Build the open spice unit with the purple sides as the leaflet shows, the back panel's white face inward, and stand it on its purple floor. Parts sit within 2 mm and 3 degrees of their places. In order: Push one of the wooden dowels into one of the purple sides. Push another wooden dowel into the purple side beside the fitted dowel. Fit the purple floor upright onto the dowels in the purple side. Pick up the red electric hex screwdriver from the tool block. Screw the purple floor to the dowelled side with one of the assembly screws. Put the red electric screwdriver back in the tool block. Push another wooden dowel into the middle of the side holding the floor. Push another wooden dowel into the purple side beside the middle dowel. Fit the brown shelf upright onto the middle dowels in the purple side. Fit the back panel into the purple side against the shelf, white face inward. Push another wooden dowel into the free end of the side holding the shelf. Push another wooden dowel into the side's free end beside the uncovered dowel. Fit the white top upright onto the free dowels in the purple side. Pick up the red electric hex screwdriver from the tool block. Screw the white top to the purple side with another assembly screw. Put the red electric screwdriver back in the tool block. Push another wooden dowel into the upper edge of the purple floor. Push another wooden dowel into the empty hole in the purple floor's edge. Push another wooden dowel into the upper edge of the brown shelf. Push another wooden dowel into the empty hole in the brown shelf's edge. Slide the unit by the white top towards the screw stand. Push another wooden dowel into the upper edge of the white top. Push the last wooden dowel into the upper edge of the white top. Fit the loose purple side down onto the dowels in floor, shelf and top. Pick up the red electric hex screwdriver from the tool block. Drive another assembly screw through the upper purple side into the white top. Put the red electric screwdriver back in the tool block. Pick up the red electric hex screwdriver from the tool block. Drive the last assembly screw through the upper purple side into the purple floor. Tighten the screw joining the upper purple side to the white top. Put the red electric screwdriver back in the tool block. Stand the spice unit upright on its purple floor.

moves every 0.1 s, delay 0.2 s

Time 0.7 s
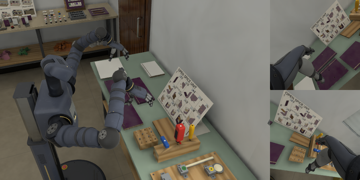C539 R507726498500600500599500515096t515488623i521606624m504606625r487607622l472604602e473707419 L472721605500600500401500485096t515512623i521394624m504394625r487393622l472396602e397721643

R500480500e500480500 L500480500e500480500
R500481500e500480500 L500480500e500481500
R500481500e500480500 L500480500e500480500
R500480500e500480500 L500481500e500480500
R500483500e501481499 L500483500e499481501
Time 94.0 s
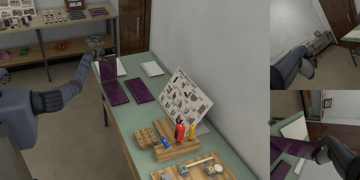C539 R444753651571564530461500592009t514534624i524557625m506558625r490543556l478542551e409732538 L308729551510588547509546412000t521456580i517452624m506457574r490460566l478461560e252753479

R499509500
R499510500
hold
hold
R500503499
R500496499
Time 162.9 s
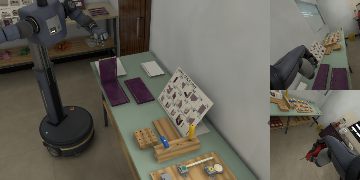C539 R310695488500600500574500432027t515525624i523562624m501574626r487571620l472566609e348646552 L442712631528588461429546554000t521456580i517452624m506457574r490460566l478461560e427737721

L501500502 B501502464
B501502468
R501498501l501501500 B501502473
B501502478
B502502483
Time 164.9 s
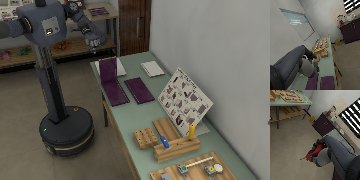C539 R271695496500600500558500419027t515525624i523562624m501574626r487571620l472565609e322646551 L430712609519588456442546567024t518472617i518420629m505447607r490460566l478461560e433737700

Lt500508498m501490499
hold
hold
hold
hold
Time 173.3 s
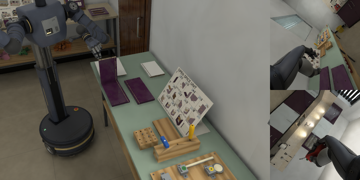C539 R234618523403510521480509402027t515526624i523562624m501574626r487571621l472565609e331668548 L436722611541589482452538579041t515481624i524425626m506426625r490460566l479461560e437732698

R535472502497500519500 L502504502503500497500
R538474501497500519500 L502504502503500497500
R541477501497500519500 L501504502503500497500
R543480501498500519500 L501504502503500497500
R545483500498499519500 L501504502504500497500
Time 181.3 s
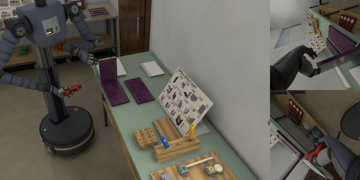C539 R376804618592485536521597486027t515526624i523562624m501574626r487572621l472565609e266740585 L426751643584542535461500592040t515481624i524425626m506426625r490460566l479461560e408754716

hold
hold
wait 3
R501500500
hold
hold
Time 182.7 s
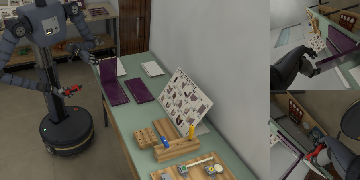C539 R376804618592485536522597486027t515526624i523562624m501574626r487572621l471565608e267740585 L429753644584542535461500592040t515481624i524425626m506426625r490460566l479461560e407754720

L518509508
L512506505
L504502501500501500500
hold
L499499500
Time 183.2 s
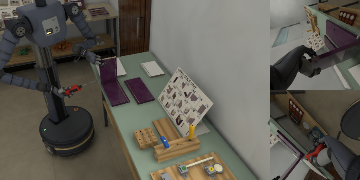C539 R376804618592485536521597486027t515526624i523562624m501574626r487572621l472566609e266740585 L438757648584542535461500592040t515481624i524425626m506426625r490460566l479461560e407753729

Lt500496500i500505500m500504500
Lt500495500i500506500m500505500
Lt500495500i500506500m500505500
Lt500495500i500506500m500505500
Lt500496500i500506500m500505500
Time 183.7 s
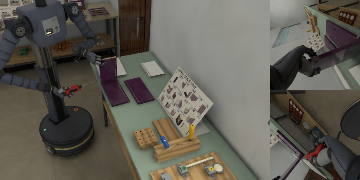C539 R376804618592485536522597486027t515526624i523562624m501574626r487572621l472566609e266740585 L438757648584542534462500593034t515478624i524429626m506429625r490460566l479461560e407753729

Lt500495500i500506500m500505500
Lt500495500i500506500m500505500
Lt500495500i500506500m500505500
Lt500495500i500506500m500505500
Lt500495500i500502500m500505500
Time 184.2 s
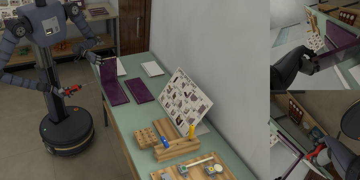C539 R376804618592485536522597486027t515526624i523562624m501574626r487572621l472566609e266740585 L438757648584542534462500593019t515471625i524438626m506436625r490460566l479461560e407753729

Lt500500499m500505500
Lt501489497i499508498m500505498r500500499l500500499
Lt503470487i497518493m499513492r500500497l500500498
Lt506454474i495526487m499521486l500500497
L500500501t507451469i494527485m499523485r500500497
L503498502500500502500i493527485m499523486r500500497l501499497
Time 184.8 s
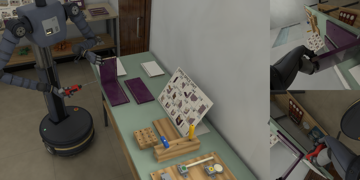C539 R376804618592485536521597486027t515526624i523562624m501574626r487572621l472566609e266740585 L438757648584542534462500593011t515468624i525442626m506442625r490460565l479461559e407753729

L507495503499500504500r500500497
L512493505497500506500i494528486r500500497l501499498
L517491507496500508500r500500497l500500498
L523489509496500511500
L527489511495499513500r500499497l500500498
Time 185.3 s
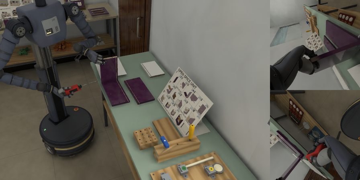C539 R376804618592485536522597486027t515526624i523562624m501574626r487572621l472566609e266740585 L440757649582546534462499593009t516467624i525443626m506442625r490460561l479460555e409751731

L530489512494499515500
L532491513494500516500
L534493514494500516500r499499499l500499499e520478522
L534496514494500516500
L535499515494500516500
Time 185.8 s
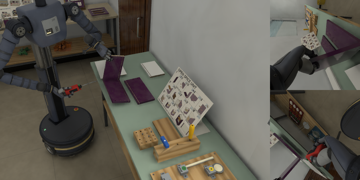C539 R376804618592485536522597486027t515526624i523562624m501574626r487572621l472566609e266740585 L455752655567569528462500592009t515467624i525443626m507442625r490459557l479460552e417744739

L535501515494500517500r500499499l500499499
L534504515494500517500
L534507515494500516500
L533510515494500516500
L533513514494500517500
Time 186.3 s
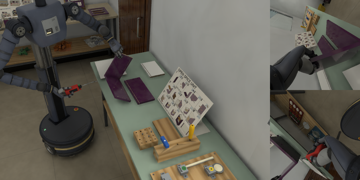C539 R376804618592485536522597486027t515526624i523562624m501574626r487572621l472566609e267740585 L473751662543588518462500593009t515467624i525443626m507442625r490458556l478458551e425733749

L532515514494500517500
R502499501501500500500 L531517514494500516500
R511498505506499502500 L530520513494500516500
R521497509510498504500 L529522513494500516500
R526496511512498505500 L528524512494500516500
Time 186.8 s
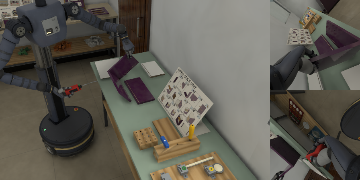C539 R377804618592485536521597487027t515526624i523562624m501574626r487572621l472566609e267740585 L490757669515599506462500592009t515466624i525443626m507442625r490458556l478458551e429728751

R526496512513498505500 L526525511494500516500
R525496512514498504500 L523524510495501516500
R526496510513498504500 L519522509495501514500
R526497510513498505500 L514517505496500510500
R525497511513498505500 L508512503498500506500
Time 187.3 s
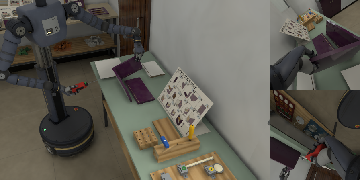C539 R389802624592485536513599509027t515526624i523562624m501574626r487572621l472566609e275746588 L504768675485599494461500592009t515466624i525443626m507442625r490458556l478458551e436727740

R525496511513498505500 L502506502499501503500
R523497511512498504500 Lt508452470i493528485r500499500
R514498507508498502500
R504499502e504503503
R500499499500500500500e499501502
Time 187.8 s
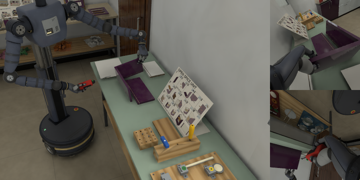C539 R403801630592485536503595532027t515526624i523562624m501574626r487572621l472566609e287751590 L508774677474596489462500592009t516466624i525443626m507442625r490458556l478458551e440726733

hold
hold
hold
hold
R499498500
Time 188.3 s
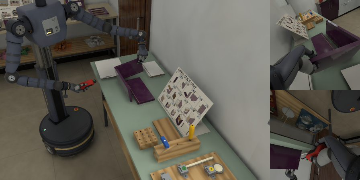C539 R404801630592485536502594534027t515526624i523562624m501574626r487572621l472566609e288752590 L507774677474596489462500592009t516467624i524442626m506442625r490457556l478458551e440726733

Re499502497 Le500503500
L499498499
Re498506496 Le501507502
R500498500e497509496 Le501508503
Re496511496 Le501510503
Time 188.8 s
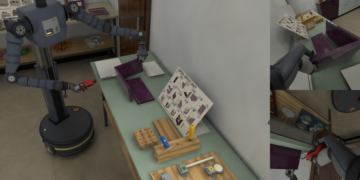C539 R404801631592485536502594534027t515526624i523562624m501574626r487572621l472566609e288752590 L507774677474596489462500592009t516467624i524443626m506442625r490457556l478458551e440727733

Re496511498 Le502510503
Re495513499 Le502511503
Re495515500 Le502512503
Re494517501 Le503513504
Re494519501 Le503513504
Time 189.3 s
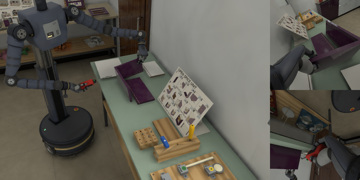C539 R404801630592485536502594534027t515526624i523562624m501574626r487572621l472566609e286758588 L507774677474596489462500592009t516467624i524442626m506442625r490457556l478458551e441732735

R500498501e495520501 Le503514503
Re495520501 Li493529484m498522487e503514502
Re496520502 Le504514502
Re496520501 Le504514502
Re497520501 Le504514501
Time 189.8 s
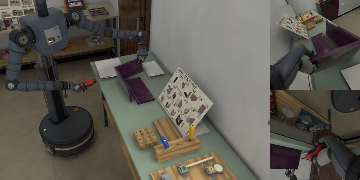C539 R404801631592485536502594534027t515526624i523562624m501574626r487572621l472566609e283768589 L508774677474596489462500592009t516467624i524443626m506442625r490457556l478458551e442740736

Re498520500 Le504514501
Re499521500 Le504513500
Re499521500 Le504513500
Re500521500 Le504513500
Re500521500 Le504513499
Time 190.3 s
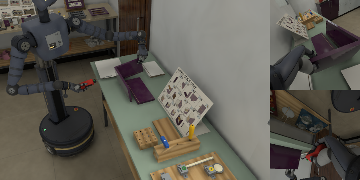C539 R404801630592485536502594534027t515526624i523562624m501574626r487572621l472566609e282779589 L508774677474596489462500592009t516467624i525443626m506442625r490457556l478458551e444747737

Re501521499 Le504513499
R500500500e502521499 Le505513499
Re503521499 L499499501e505513498
Re503518499 Le504511498
Re503514498 Le503508499
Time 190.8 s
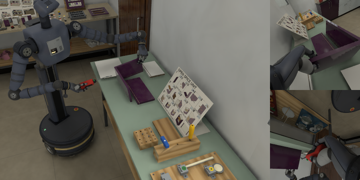C539 R404801630592485536502594534027t515526624i523562624m501574626r487572621l472566609e282791589 L508774677474596489462500592009t516467624i525443626m506442625r490457556l478458551e447754737

Rt505544478r502490497l500501500e502511499 L499500500e503506499
Re502509499 Le502505499
R499500500
R499500500e501505500 Le501503499
Rl501499500e501505500
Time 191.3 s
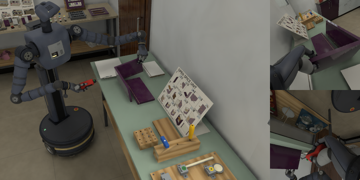C539 R404801631592485536502594534027t515526624i523562624m501574626r488572621l472566609e284798589 L507774677474596489462500592009t516467624i525443626m506442625r490457556l478458551e448759736

hold
hold
hold
R500499501
R501499501
R503498501
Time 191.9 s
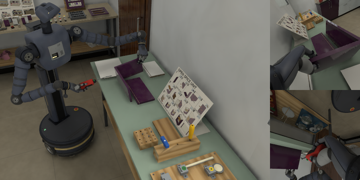C539 R404801630592485536502594534027t516526624i523562624m501574626r488571621l473566610e284800588 L507774677474596489462500592009t516467624i525443626m506442625r490457556l478458551e448760736

R504497501
R505496501
R505496502
R506496502
R507495502
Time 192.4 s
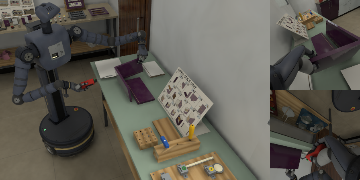C539 R406800631592485536502594534027t516526624i523562624m501574626r488571621l473566610e286801589 L508774677474596489462500592009t516467624i525443626m506442625r490457556l478458551e448760736

R507495502
R506495502
R505496502
R504497502
R502498501
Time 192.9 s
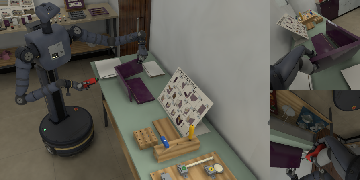C539 R409798632592485536502594534027t516526624i523562624m501574626r488571621l473566610e291802590 L508774677474596489462500592009t516467624i525443626m506442625r490457556l478458551e448760736

R501498500
hold
R500499500
hold
hold
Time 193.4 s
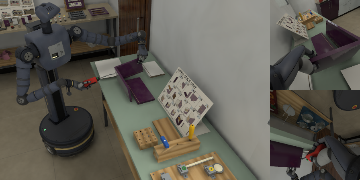C539 R411797632592485536502594534027t516526624i523562624m501574626r488571621l473566610e293803590 L508774677474596489462500592009t516467624i525443626m506442625r490457556l478458551e448760736

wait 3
R499499500
hold
hold
Li493530483m498521488
R500498500
R501498500
R503498501l499500499
R503499501
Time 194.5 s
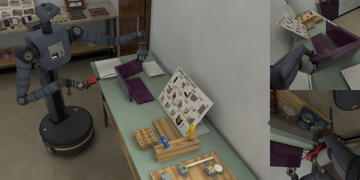C539 R411797632592485536502594534027t516526624i523562624m501574626r488571621l473566610e293803590 L507774677474596489462500592009t516467624i524443626m507442625r490457556l478458551e448760736

R502499501
R502499501t504544478l501499500
R502499502
R501500502
R501501502
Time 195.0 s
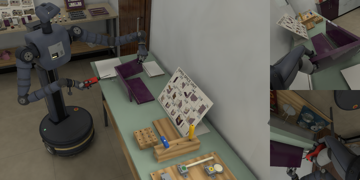C539 R413797633592485536502594534027t516526624i523562624m501574626r488571621l472566609e295803591 L507774677474596489462500592009t516467624i524443626m507442625r490457556l478458551e448760736

R501502501
hold
hold
hold
hold
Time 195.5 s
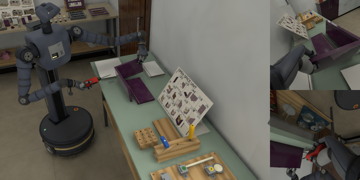C539 R414797634592485536502594534027t516526624i523562624m501574626r488571621l473565609e295803592 L507774677474596489462500592009t516467624i524443626m507442625r490457556l478458551e448760736

R490499496498500505500
R481499493496499509500
R478498491494499511500
R479499491494499511500
R482501492495499510500
R486504494496499508500
